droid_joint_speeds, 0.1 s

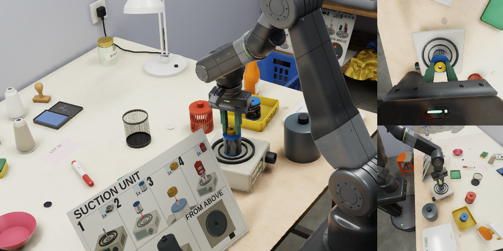R joints 8 35 91 0 54 -112, 517 -128 155, 0 0 -100, 97 25 0, 27. Torso joints 421. Camera -373 1040 1157, 56 -62 -56, -78 -63 -8

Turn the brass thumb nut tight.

[0.00, 0.00, 0.00, 0.00, 0.01, 2.06, 1.00, 0.000]
